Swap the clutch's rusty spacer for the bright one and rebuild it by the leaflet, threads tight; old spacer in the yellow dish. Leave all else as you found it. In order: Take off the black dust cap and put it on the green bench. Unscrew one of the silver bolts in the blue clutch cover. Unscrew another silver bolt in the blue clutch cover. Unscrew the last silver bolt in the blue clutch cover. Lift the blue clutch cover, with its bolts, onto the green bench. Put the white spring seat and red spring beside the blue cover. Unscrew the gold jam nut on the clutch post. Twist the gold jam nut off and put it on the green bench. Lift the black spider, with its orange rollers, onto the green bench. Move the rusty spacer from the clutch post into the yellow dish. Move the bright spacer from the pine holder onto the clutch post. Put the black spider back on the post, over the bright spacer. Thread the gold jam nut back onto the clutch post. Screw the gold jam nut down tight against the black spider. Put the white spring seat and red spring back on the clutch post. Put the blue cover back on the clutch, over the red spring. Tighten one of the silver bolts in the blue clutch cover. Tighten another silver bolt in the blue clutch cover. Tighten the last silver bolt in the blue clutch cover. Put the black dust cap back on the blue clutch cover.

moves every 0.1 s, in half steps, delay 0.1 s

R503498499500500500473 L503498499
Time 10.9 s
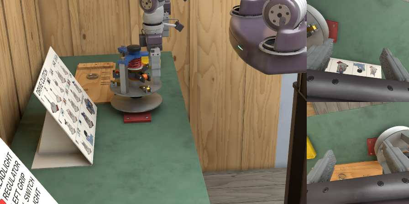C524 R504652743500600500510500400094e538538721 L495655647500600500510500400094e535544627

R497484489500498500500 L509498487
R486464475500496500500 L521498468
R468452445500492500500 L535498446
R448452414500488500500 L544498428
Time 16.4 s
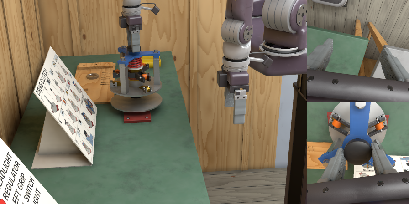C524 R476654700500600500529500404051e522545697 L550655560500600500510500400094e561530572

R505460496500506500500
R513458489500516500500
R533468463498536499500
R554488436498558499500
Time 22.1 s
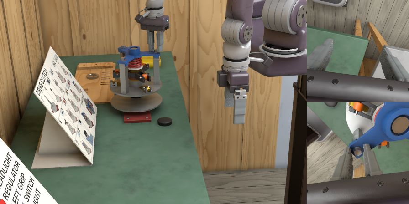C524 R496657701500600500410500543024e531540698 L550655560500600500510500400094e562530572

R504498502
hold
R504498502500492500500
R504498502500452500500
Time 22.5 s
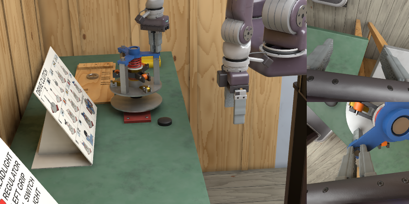C524 R496657701500600500409500542012e531540698 L550655560500600500510500400094e562530572

R504498502500408500500
R502498501500386500500
R504498502500384500500
R504498502500384500500
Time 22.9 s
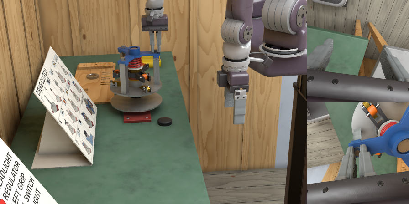C524 R496657701500600500403500477012e531540698 L550655560500600500510500400094e562530572

R504498500500384500500
R504498500498382499500
R504498502498384499500e495498502
R504498502500384500500
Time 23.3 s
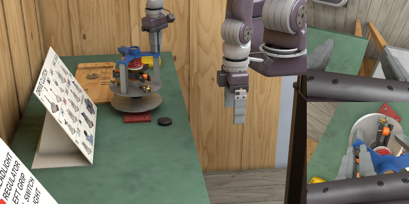C524 R496657701500600500454500411012e531539698 L550655560500600500510500400094e561530572

R504498500500382500500
R504498500500384500500
R504498502500384500500
R504498502500384500500
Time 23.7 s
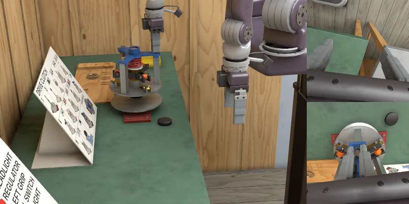C524 R496657701499600500528500404012e531539698 L550655560500600500510500400094e561530572

R504498502500382500500
R504498502500382500500
R504498502500382500500
R504498502500384500500
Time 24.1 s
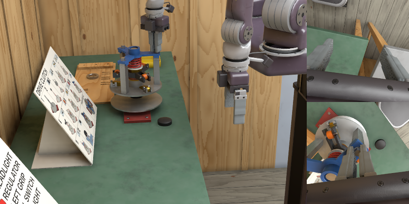C524 R496657701499600500592501460012e531539698 L550655560500600500510500400094e561530572

R504498502500384500500
R504498502500384500500
R504498502500382500500
R502498501500382500500
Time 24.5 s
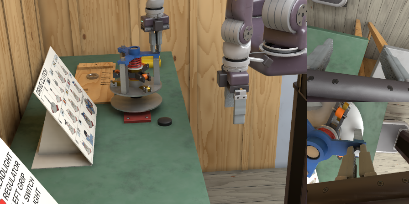C524 R496657701499600500590500543012e531539698 L550655560500600500510500400094e561530572

R502498501500392500500
R502498501500432500500
hold
hold
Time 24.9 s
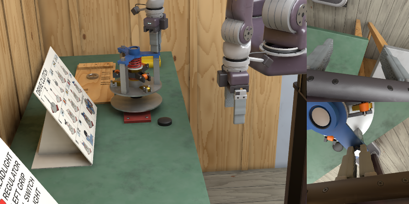C524 R496657701500600500539500592012e531539698 L550655560500600500510500400094e561530572

hold
R502498501500500500511
hold
hold
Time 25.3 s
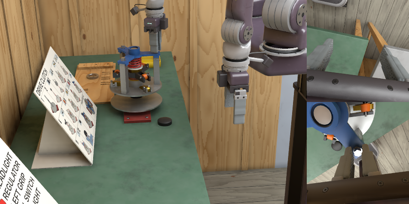C524 R496657701500600500537500593023e531539698 L550655560500600500510500400094e561530572

hold
R502498501500526500500
R502498501500572500500
R502498501500606500500
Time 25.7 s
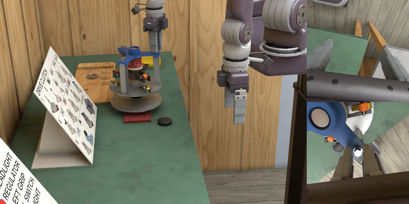C524 R496657701500600500550500586023e531539698 L550655560500600500510500400094e561530572

R504498500500616500500
R504498500500618500500
R502500501500618500500
R502500501500618500500
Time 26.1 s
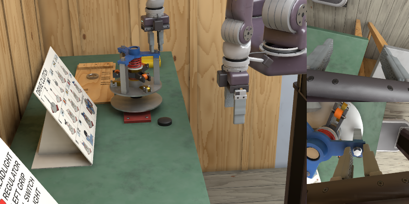C524 R496657701500600500598500519023e531539698 L550655560500600500510500400094e561530572

R502498501500618500500
R502498501501618498500
R502498501501618498500
R502498501500616500500
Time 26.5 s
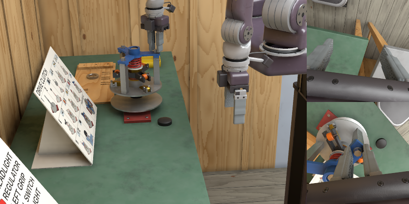C524 R496657701500600500577500436023e531539698 L550655560500600500510500400094e561530572

R502498501502616501500
R503500499500618500500
R503500499500618500500
R502498501500618500500
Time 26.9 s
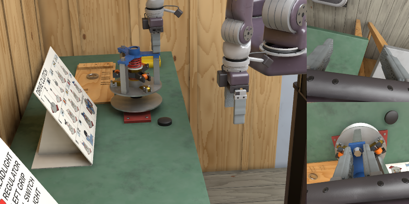C524 R496657701500600500501500400023e531539698 L550655560500600500510500400094e561530572

R502498501500618500500
R502498501500618500500
R502498501500618500500
R502498501500616500500
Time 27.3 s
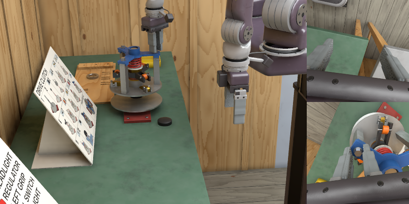C524 R496657701500600500418500443023e531539698 L550655560500600500510500400094e561530572

R502498501502618501500
R502498501502618501500
R503498499500618500500
R502500501500616500500
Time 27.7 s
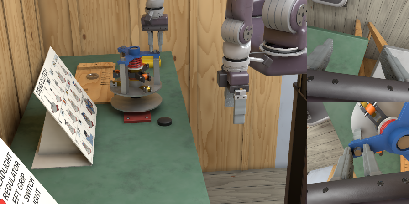C524 R496657701500600500404500527023e531539698 L550655560500600500510500400094e561530572

R502500501500618500500
R502498501502592501500
R502498501502544501500
R503498499500512500477
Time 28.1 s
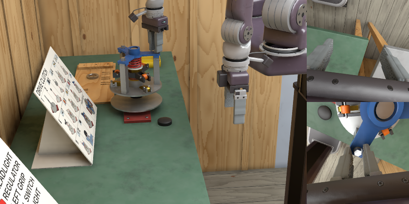C524 R496657701500600500437500578023e531539698 L550655560500600500510500400094e561530572

hold
hold
hold
R502498501499472502500
R502498501499426502500
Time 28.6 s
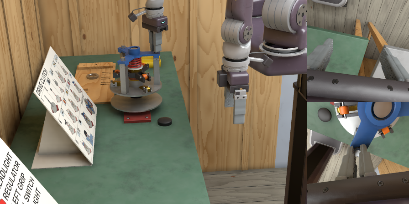C524 R496657701500600500437500577012e531539698 L550655560500600500510500400094e561530572

R502498501500396500500
R502498501500386500500
R502498501500382500500
R502498501500382500500
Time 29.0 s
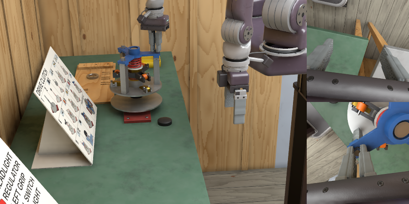C524 R496657701500600500403500523012e531539698 L550655560500600500510500400094e561530572

R502498501498384499500
R504498502498382499500
R504498502500382500500
R504498502500382500500
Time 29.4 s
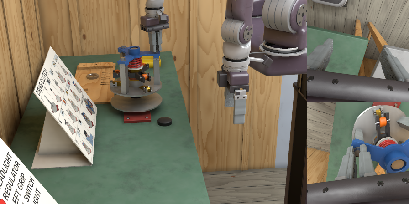C524 R496657701500600500427500432012e531539698 L550655560500600500510500400094e561530572

R504498502500382500500
R504498502500382500500
R504498502500382500500
R504498502498382499500
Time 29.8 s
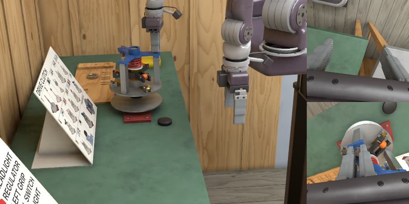C524 R496657701500600500505500400012e531539698 L550655560500600500510500400094e561530572

R504498502498382499500
R504498502500384500500
R504498502500384500500
R504498502500382500500
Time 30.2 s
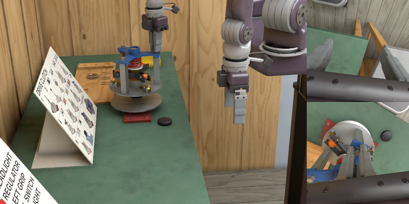C524 R496656701500600500573500431012e531539698 L550655560500600500510500400094e561530572

R504498502500382500500
R502498501500382500500
R502498501500382500500
R502498501500382500500
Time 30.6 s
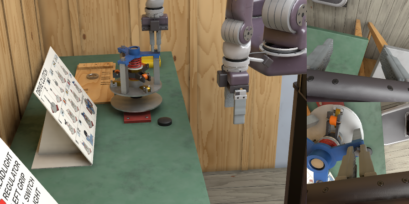C524 R496656701500600500599500512012e531539698 L550655560500600500510500400094e561530572

R502498501498382499500
R502498501498382499500
R502498501499410502500
R502498501499456502500
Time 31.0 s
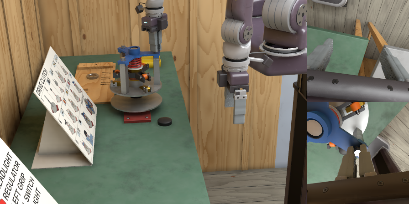C524 R496656701500600500555500584012e531539698 L550655560500600500510500400094e561530572

hold
R502498501500498500500
hold
hold
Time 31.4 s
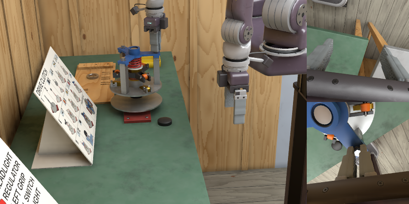C524 R496656701500600500537500593012e531539698 L550655560500600500510500400094e561530572

R502498501500500500511
hold
hold
hold
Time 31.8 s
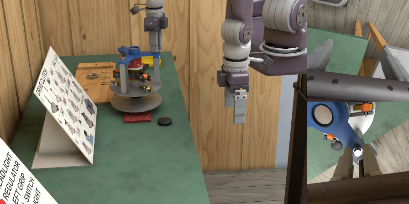C524 R496656701500600500537500593023e531539698 L550655560500600500510500400094e561530572

R502498501500528500500
R502498501500574500500
R502500501500606500500
R503500499500616500500
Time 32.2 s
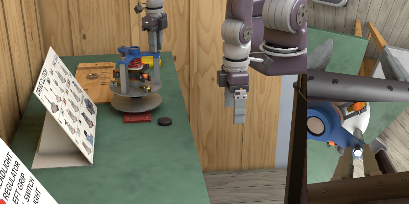C524 R496656701500600500574500567023e531539698 L550655560500600500510500400094e561530572

R503498499502618501500
R504498502502616501500
R504498502500616500500
R502498501500618500500
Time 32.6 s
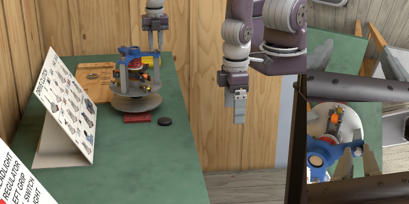C524 R496656701499600500600501497023e532539698 L550655560500600500510500400094e561530572

R502498501500618500500
R502500501500618500500
R503500499500618500500
R503498499500618500500
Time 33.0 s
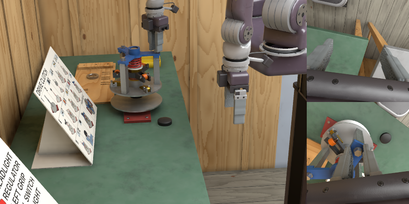C524 R496656701500600500562501421023e532539698 L550655560500600500510500400094e561530572

R502498501500618500500
R502498501500618500500
R502498501500618500500
R502498501500616500500
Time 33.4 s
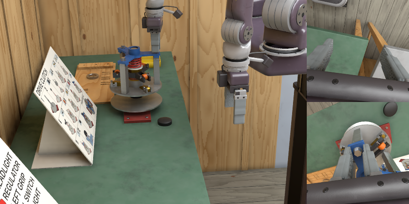C524 R496656701500600500469500405023e532539698 L550655560500600500510500400094e561530572

R502500501500616500500
R502500501500618500500
R502498501500618500500
R502498501500616500500
